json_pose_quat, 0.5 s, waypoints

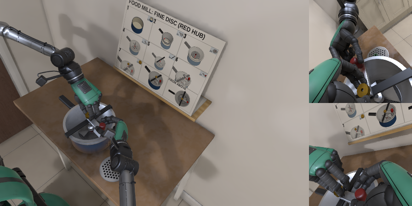R 426 -70 152, -14 90 -42, 99 16 0, 18, tips 15 30 125, 24 63 125, 7 62 125, -10 41 65, -21 39 59. L 425 4 150, 0 0 -100, -7 100 0, 19, tips 16 -30 124, 24 -65 125, 6 -64 125, -10 -42 56, -22 -42 51. Base. Camera 152 -478 804, 55 39 -74, 65 -75 10
{"right": {"position": [0.426, -0.070, 0.152], "rotation": [0.410, -0.547, -0.640, -0.350], "gripper": 0.018, "thumb": [0.015, 0.030, 0.125], "index": [0.024, 0.063, 0.125], "middle": [0.007, 0.062, 0.125], "ring": [-0.010, 0.041, 0.065], "little": [-0.021, 0.039, 0.059]}, "left": {"position": [0.425, 0.004, 0.150], "rotation": [0.002, 0.037, -0.999, -0.001], "gripper": 0.019, "thumb": [0.016, -0.030, 0.124], "index": [0.024, -0.065, 0.125], "middle": [0.006, -0.064, 0.125], "ring": [-0.010, -0.042, 0.056], "little": [-0.022, -0.042, 0.051]}, "base": [0.000, 0.000, 0.000]}

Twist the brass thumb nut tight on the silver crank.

{"right": {"position": [0.426, -0.071, 0.151], "gripper": 0.017, "thumb": [0.015, 0.031, 0.124], "middle": [0.006, 0.062, 0.125], "ring": [-0.010, 0.041, 0.064]}, "left": {"position": [0.425, 0.002, 0.150], "rotation": [-0.001, -0.482, -0.876, 0.001], "gripper": 0.005, "thumb": [0.017, -0.051, 0.117], "index": [0.022, -0.054, 0.122], "middle": [0.006, -0.054, 0.121], "ring": [-0.011, -0.043, 0.055]}}
